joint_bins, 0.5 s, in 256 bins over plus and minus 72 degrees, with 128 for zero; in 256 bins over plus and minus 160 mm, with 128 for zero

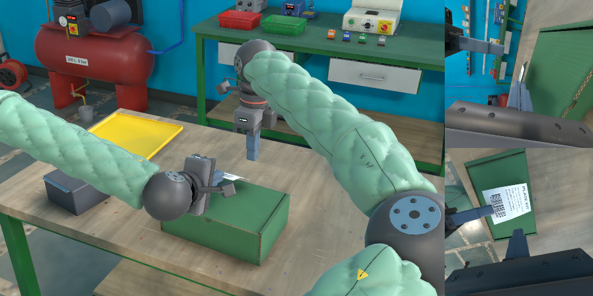R joints 121 30 -108 80 116 -94 -42, 871 -150 202, 0 0 -100, 100 -3 0, 0. L joints 119 20 -109 113 40 -78 14, 815 -93 161, 94 -3 -34, -34 1 -94, 0. Torso joints 460. Base. Camera 54 -450 707, 79 36 -49, 42 -91 1

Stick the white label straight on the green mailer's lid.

128 128 128 128 128 128 128 0 128 127 128 127 129 128 128 0 127 128 128 128
